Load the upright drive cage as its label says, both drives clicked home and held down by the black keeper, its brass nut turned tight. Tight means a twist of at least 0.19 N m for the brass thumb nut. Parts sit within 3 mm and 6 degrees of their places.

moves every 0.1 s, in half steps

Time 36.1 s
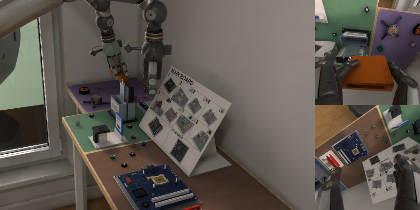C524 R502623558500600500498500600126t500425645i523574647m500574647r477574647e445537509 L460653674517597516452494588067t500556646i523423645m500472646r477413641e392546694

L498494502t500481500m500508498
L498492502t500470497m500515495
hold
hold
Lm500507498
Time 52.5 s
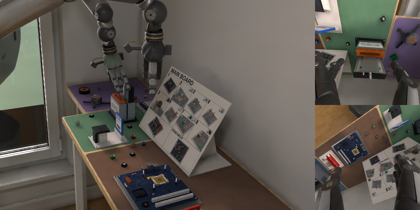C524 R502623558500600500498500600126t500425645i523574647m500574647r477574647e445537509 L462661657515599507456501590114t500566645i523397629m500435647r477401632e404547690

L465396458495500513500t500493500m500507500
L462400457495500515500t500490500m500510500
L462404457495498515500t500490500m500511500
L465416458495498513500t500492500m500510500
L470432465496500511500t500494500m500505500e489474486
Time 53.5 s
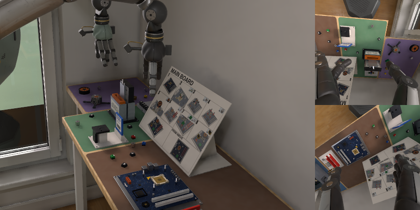C524 R502623558500600500498500600126t500425645i523574647m500574647r477574647e445537510 L451630642500600500456500590085t500555645i523400632m500452647r477402633e394532686

Lt500495500i500498498m500498500r500496496
Li500498498r500496496
Lt500498500
L498496500
L499496504500498498500
L497496507500494498500i500497498r500496496
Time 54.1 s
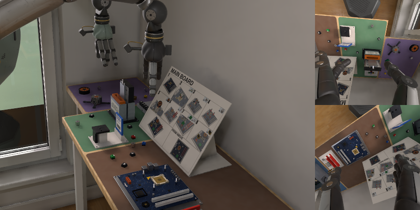C524 R502623558500600500498500600126t500425645i523574647m500574647r477574647e445537509 L451630643501600500455501589082t500551645i523402633m500451647r477402633e393532686

L496494511498494498500
L497492513498494498500i500496496e487500505
L497492515498492498500i500497497e483498506
L497492517497490496500r500494494e481502508
L496494519495488497500e476508513
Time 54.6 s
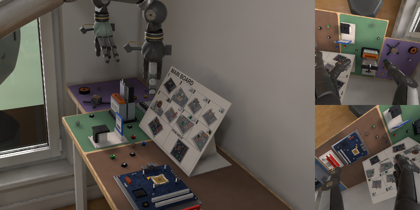C524 R502623558500600500498500600126t500425645i523574647m500574647r477574647e445537509 L451628647503600497449504586082t500551645i523398630m500451647r477402633e388534689

L494494522493486497500e472510514
L495494524493486497500r500496496e471514516
L495494524493486495500e471516516
L492494522491486496500e469518517
L492496520489486496500e469522517
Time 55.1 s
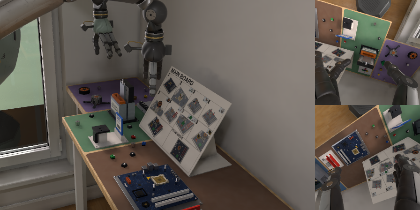C524 R502623558500600500498500600126t500425645i523574647m500574647r477574647e445537509 L450627654507599490438512578082t500551645i523398629m500451647r477401633e379538694

L492500518487486497500e471530518
L493502514487486497500r500496496e471532518
L492504512485486497500e473534518
L493506508483486497500e473538518
L496508503483488497500
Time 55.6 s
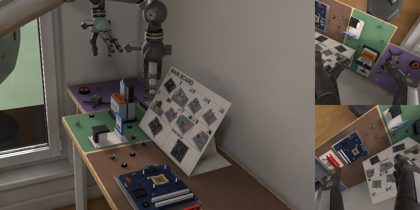C524 R502623558500600500498500600126t500425645i523574647m500574647r477574647e445537509 L449629658512597477429524566082t500551645i523398629m500451647r477402633e369548699

L497510496481490498500r500496496
L498512490481492498500
L501514485481494498500e491552516
L504514479479494498500e497560515
L506514470477496499500r500496496e504560511
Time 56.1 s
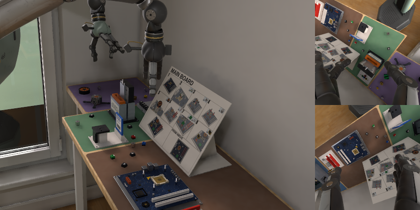C524 R502623558500600500498500600126t500425645i523574647m500574647r477574647e445537509 L449632656516591461425537555082t500551645i523398629m500451647r477402633e365562704

L509514463480500500500e515560511
L511514457480502500500e522564510
L514512450479504498500e528564504
L517508443481508498500r500496496
L516504439484510499500
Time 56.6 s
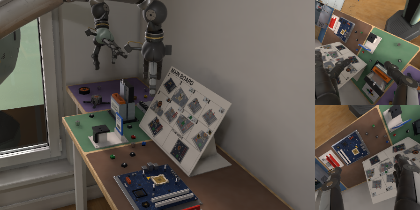C524 R502623558500600500498500600126t500425645i523574647m500574647r477574647e445537509 L453636645515582445426547548082t500551645i523398629m500451647r477402633e370577706

L515504437484512501500e551548498
L517500435486514501500e554538495
L516496431488516501500r500496496e561530491
L515494427492518500500e569524488
L514492430494518501500e566512482
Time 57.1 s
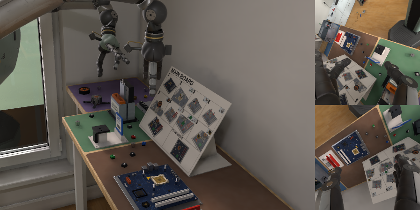C524 R502623558500600500498500600126t500425645i523574647m500574647r477574647e445537509 L458637626505574432433553552082t500551645i523398629m500451647r477403634e385587704

L511492436498518500500e568504482
L510490439500518500500r500496497e567492480
L508490443502518500500e567482480
L506490450506518499500e564480476
L505490454510518498500r500496496e564472474
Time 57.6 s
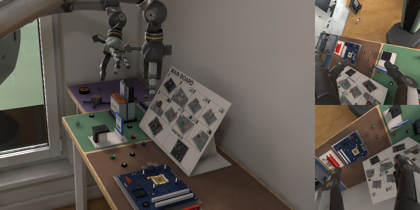C524 R502623558500600500498500600126t500425645i523574647m500574647r477574647e445537509 L461635610493574433443552563082t500551645i523398629m500451647r477401632e403584698

L504490460512518498500r500496497e560462473
L504490469514516499500e555452468
L505490476516514499500e550448465
L506490482518512496500e542444467
L506490491520510496500e536442466
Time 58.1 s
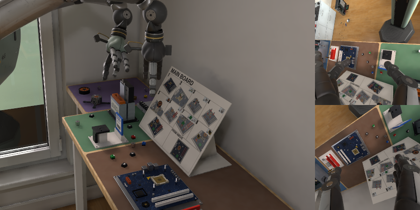C524 R502623558500600500498500600126t500425645i523574647m500574647r477574647e445537509 L463633602486582445454543577082t500551645i523398629m500451647r477398629e416571690

L508490498522508495500e530440467
L509488504522508495500e526440466
L510486510522506495500e519436465
L512484516522504495500e513434465
L512482520521502494500e509440465
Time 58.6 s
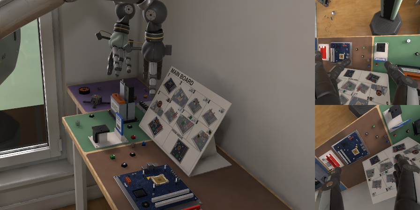C524 R502623558500600500498500600126t500425645i523574647m500574647r477574647e445537509 L467630605486592463460529587082t500551645i523398629m500451647r477397629e421554682

L513482522521500494500e505442466
L514480526521500494500e501442467
L512478528521498494500e497446468
L512476530519498494500e496452470
L512476528517496494500e494456471
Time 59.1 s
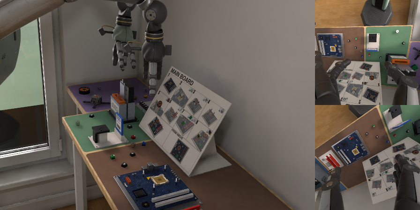C524 R502623558500600500498500600126t500425645i523574647m500574647r477574647e445537509 L471625613491598481461514591082t500551645i523398629m500451647r477397629e419539674

L510476529517496492500e492458473
L508476527515496493500e491462475
L507476525513496495500e493466475
L507478523513496495500e493470477
L506480519511496496500e494476481
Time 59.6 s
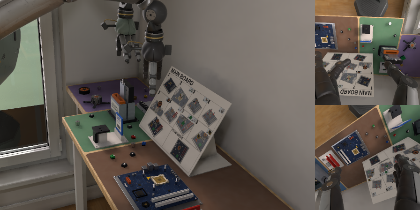C524 R502623558500600500498500600126t500425645i523574647m500574647r477574647e445537509 L474619621497600494458504591082t500551645i523398629m500451647r477397629e416529669

L504482518509496496500e494480483
L501484514507498496500e497484486
L502486510505498497500e498488488
L499492506e502492489
hold
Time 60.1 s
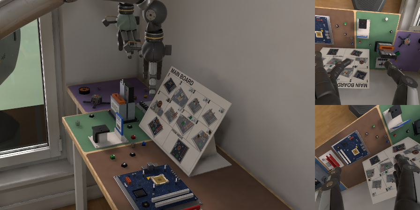C524 R502623558500600500498500600126t500425645i523574647m500574647r477574647e445537509 L476615625500600499456500590082t500551645i523398629m500451647r477397629e414525667

L498496498
hold
hold
L497508495502500500500
L496520491502500498500
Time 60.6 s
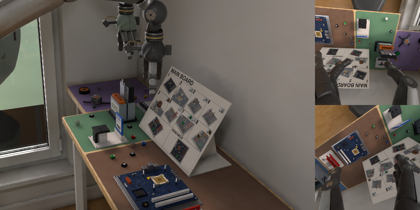C524 R502623558500600500498500600126t500425645i523574647m500574647r477574647e445537509 L475617625500600500456500590082t500551645i523398629m500451647r477397629e414525667

L493540487503500495500
L492560483503500493500e530540514
L491582475504500491500e540554514
L488600472506500489500e549566510
L488610470505500487500
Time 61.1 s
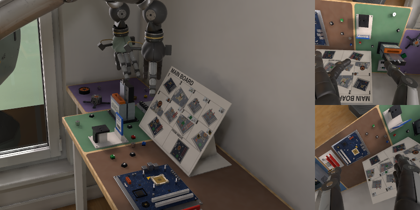C524 R502623558500600500498500600126t500425645i523574647m500574647r477574647e445537509 L474638620507600504456499590082t500551645i523398629m500451647r477397629e422536669

L488612470505500487500
L487610468505500487500e556572486
L488604470503500487500e554578485
L489590476502500489500e544578487
L492568483502500491500e532564487
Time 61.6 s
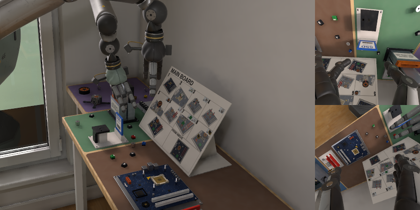C524 R502623558500600500498500600126t500425645i523574647m500574647r477574647e445537509 L472664613517598508455500589082t500551645i523398629m500451647r477397629e436555666

L494548489
L494528493
hold
L498502498
hold
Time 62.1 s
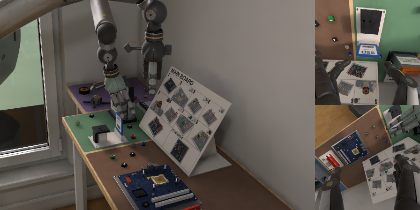C524 R502623558500600500498500600126t500425645i523574647m500574647r477574647e445537509 L471672612519598509455500589082t500551645i523398629m500451647r477397629e439561664

hold
hold
hold
L500508498502500500500
L500518498
L498526498
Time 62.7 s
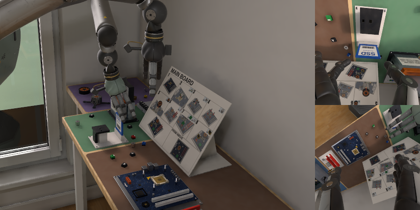C524 R502623558500600500498500600126t500425645i523574647m500574647r477574647e445537509 L471674612519598510455500589082t500551645i523398629m500451647r477397629e439562663

L498528498t500498500m500501500
L498522498t500495500m500505500
L498516498
hold
L498500498m500505500
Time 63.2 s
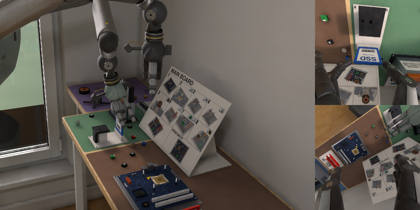C524 R502623558500600500498500600126t500425645i523574647m500574647r477574647e445537509 L471679612519598510455500589074t500547645i523398629m500455647r477397629e441566663

Lm500505500
Lt500503500m500505500
Lm500505500
Lm500505500
Lt500502500m500501500
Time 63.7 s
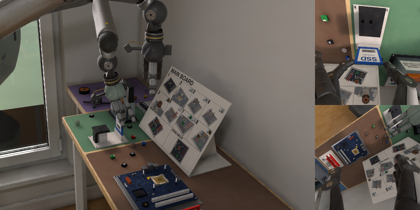C524 R502623558500600500498500600126t500425645i523574647m500574647r477574647e445537509 L471679612519598510455500589070t500549645i523398629m500461647r477397629e441566663

Lt500495500i500501501m500505499r500501501
Lt500489500i500505504m500513498r500506505
Lt500483499i500506505m500522496
Lt500484498i500506505m500523495r500506505
Lt500482498i500506505m500525495r500506505
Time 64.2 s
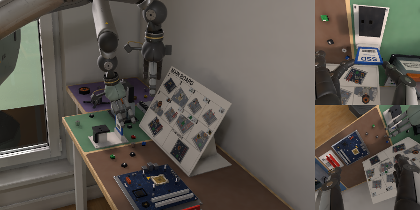C524 R502623558500600500498500600126t500425645i523574647m500574647r477574647e445537509 L471679612519598510455500589065t500545645i523403634m500463646r477403634e441566663

Li500507505r500506505
Li500507505m500525494r500507505
Li500507504r500507505
Li500507504r500504503
Li500507504r500504503
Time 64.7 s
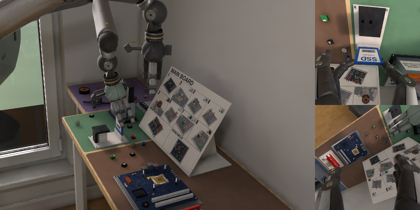C524 R502623558500600500498500600126t500425645i523574647m500574647r477574647e445537509 L471679612519598510455500589064t500545645i523413641m500463646r477411640e441566663

Li500507504r500502501
L498492498i500507504r500501500
L498482498
L498464498r500501501
L498444500r500504502e489464504
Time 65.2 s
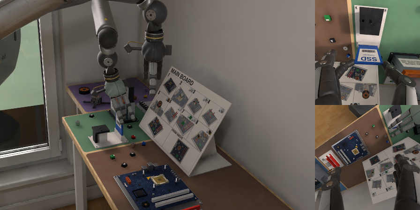C524 R502623558500600500498500600126t500425645i523574647m500574647r477574647e445537509 L471674612519598510455500589064t500545645i523421645m500463646r477413641e440564664

L496430511e478454513
L492426532i500501500r500501500
L490430559r500502501
L488434586r500503501
L486446607502500502500
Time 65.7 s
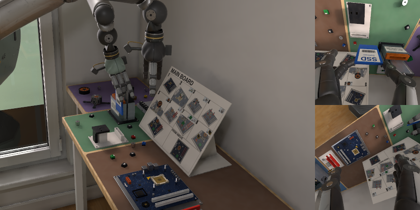C524 R502623558500600500498500600126t500425645i523574647m500574647r477574647e445537509 L469656628519598510455500589064t500545645i523422645m500463646r477418644e426554677

L485458615e410502578
L487470613r500503501e410512570
L487480605e420524558
L488490590502500502500e436528544
L490502570e453524530
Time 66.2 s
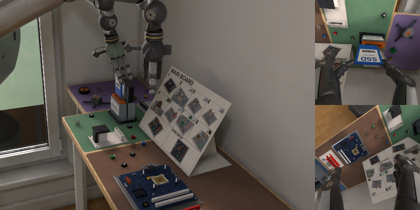C524 R502623558500600500498500600126t500425645i523574647m500574647r477574647e445537509 L466650657518598510455499590064t500545645i523422645m500463646r477422645e402559695

L493510542
L498514519
L499512504
L498504498500500500500
hold
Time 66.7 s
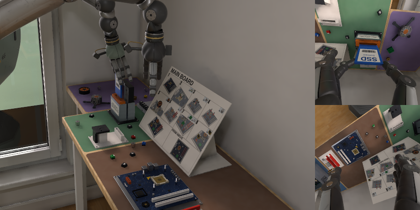C524 R502623558500600500498500600126t500425645i523574647m500574647r477574647e445537509 L466653661518598510455498589064t500545645i523422645m500463646r477422645e399562698

hold
hold
L497500496
L497502496
L497504496
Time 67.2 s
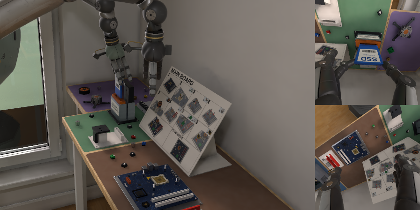C524 R502623558500600500498500600126t500425645i523574647m500574647r477574647e445537509 L466654661518598510455499589064t500545645i523422645m500463646r477422645e399562698

L497504496
L497506496500500498500
L498506498
L498508498
L497508496
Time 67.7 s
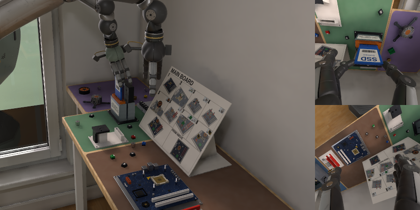C524 R502623558500600500498500600126t500425645i523574647m500574647r477574647e445537509 L465657661518598510455499589064t500545645i523422645m500463646r477422645e399563698

L497508496
L498506498
L498504498
hold
hold
hold
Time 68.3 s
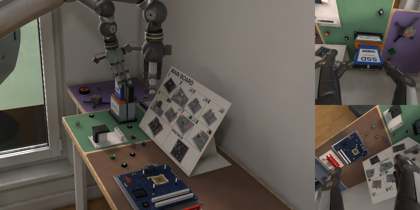C524 R502623558500600500498500600126t500425645i523574647m500574647r477574647e445537509 L465658661518598510455499589064t500545645i523422645m500463646r477422645e399564698

L498508498
L498520498
L498534498e510522500
L500542498e514534499
L498548498e514536499
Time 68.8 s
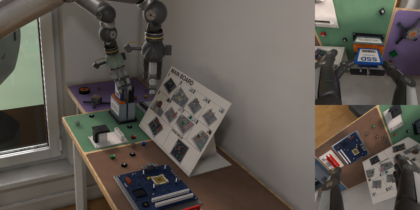C524 R502623558500600500498500600126t500425645i523574647m500574647r477574647e445537509 L465666661518598510455499589064t500545645i523422645m500463646r477422645e401568698

L497546496e510530500
L497540496e506528501
L497530496t500487499m500519497e510524498
L498520498t500496500m500507499e506510499
L498512498t500501500m500499500
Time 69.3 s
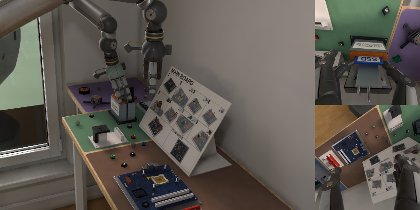C524 R502623558500600500498500600126t500425645i523574647m500574647r477574647e445537509 L465676661518598510455499589065t500545645i523422645m500463647r477422645e402574698

L498504498
Lt500501500m500499500
L500490498
L499482496
L500474492
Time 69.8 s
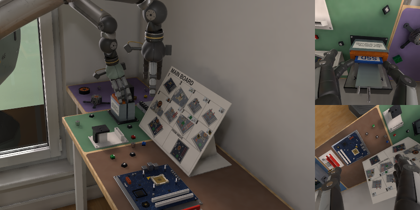C524 R502623558500600500498500600126t500425645i523574647m500574647r477574647e445537509 L466675661518598510455499589069t500547645i523422645m500461647r477422645e402574698

L503474485
L510482471t500502500i500493497m500499500r500493497
L515492464t500505500i500485491m500495500r500485492
L513498467t500506500i500484491m500492500r500483491
L509504474i500487491r500485490
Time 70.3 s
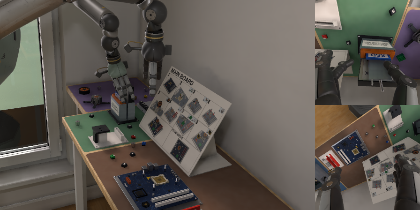C524 R502623558500600500498500600126t500425645i523574647m500574647r477574647e445537509 L469672654518598510455499589075t500550645i523411639m500457647r477410639e408572695

L503510485i500489492r500489491
L499514494t500501500i500491493r500492494
L499516496t500498500
L499520496t500497500
L499524496t500495500r500499499
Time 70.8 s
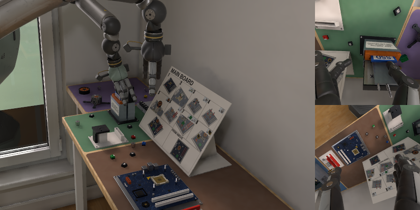C524 R502622558500600500498500600126t500425645i523574647m500574647r477574647e445537509 L470674652518598512455497589085t500556645i523398630m500453647r477398630e412573693

L497524496t500494500
L496524501t500493501
Lt500491501
L496520501t500489502
L496520501t500489502
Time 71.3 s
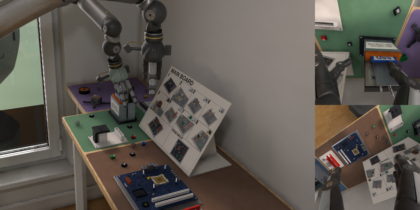C524 R502623558500600500498500600126t500425645i523574647m500574647r477574647e445537510 L470675652517597515455495589086t500557643i523398629m500453647r477398629e415573691

L496518501t500488502
L496510501t500487502
L496496501t500486502
L498470498
L500442500491500498500t500491502m500497500e472480514
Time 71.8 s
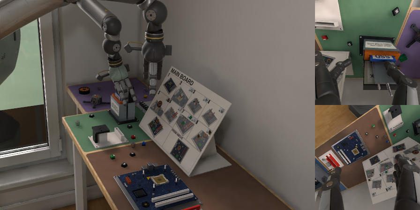C524 R503623559500600500498500600126t500425645i523574647m500574647r477574647e445537510 L470673652517598512455497589076t500547645i523398629m500453647r477398629e412572693

L500418508494500501500t500507500m500493500e472468512
L502412520493500508500t500516500m500490500e475470509
L509432533492500512500t500519499m500489500e485482505
L518458545491500516500t500519499m500489500e498484498
L519490551490500519500t500514499m500491500
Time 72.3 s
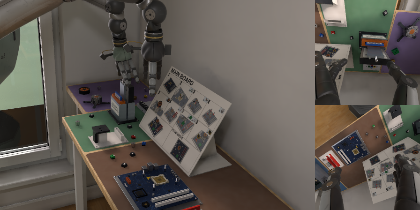C524 R502622558500600500498500600126t500425645i523574647m500574647r477574647e445537509 L472655659510599505456500590102t500561646i523398629m500441647r477398629e406566695

L518510547492500518500t500508499
L508520529494498511500t500502500
L502516510t500499500
L496508501500500502500
L496502499
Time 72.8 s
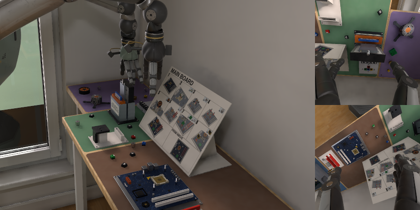C524 R502623558500600500498500600126t500425645i523574647m500574647r477574647e445537509 L474659667500600500455500589114t500567645i523398629m500435647r477398629e409567694

hold
hold
hold
hold
L497508496
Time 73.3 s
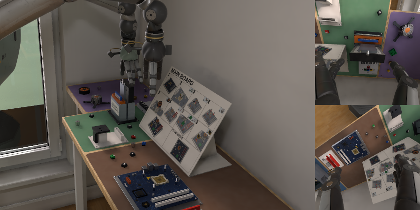C524 R502623558500600500498500600126t500425645i523574647m500574647r477574647e445537509 L475659667500600500455500589114t500566645i523398629m500435647r477398629e409567694

L497520496502500498500
L497530496
L499532496t500498500m500501500
L500528498t500495500m500504500
L498520498
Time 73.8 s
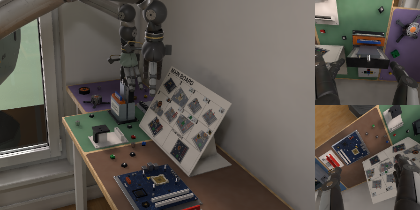C524 R502623558500600500498500600126t500425645i523574647m500574647r477574647e445537509 L475666667501600501455500589111t500565645i523398629m500436647r477398629e411570693

L495510497m500504500
Lt500498500m500504500
Lm500504500
Lt500498500m500504500
L500498498t500497500m500505500
Lm500505500
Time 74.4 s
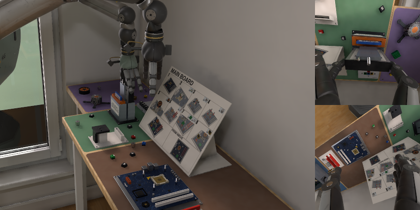C524 R502623558500600500498500600126t500425645i523574647m500574647r477574647e445537509 L475668667501600501455500589099t500560645i523398629m500444647r477398629e411570694

Lt500501500m500501500
Lt500491501i500501501m500515501r500502502
Lt500481501i500504504m500530499r500506505
Lt500473500i500507506m500541496
Li500507506r500506505
L498496498t500472499i500507505m500541495r500506505
Lt500473499i500507505r500507505
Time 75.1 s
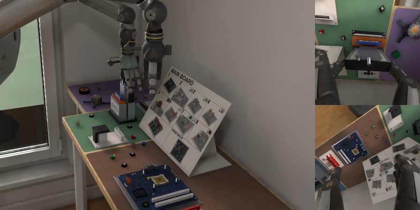C524 R502623558500600500498500600126t500425645i523574647m500574647r477574647e445537509 L475668667501600501455500589095t500558645i523405636m500445647r477404635e411570693

L498494498r500507505
Li500507504r500507504
L498492498i500506504r500507504
hold
Li500505503r500506503
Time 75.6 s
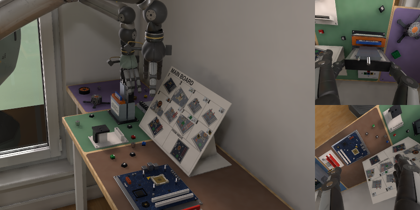C524 R502623558500600500498500600126t500425645i523574647m500574647r477574647e445537509 L475668667501600500455500589095t500558645i523414641m500445647r477415642e410570694

L497490496i500502501r500506503
hold
L498498498i500501500r500504502
hold
L497496496i500502501r500502501
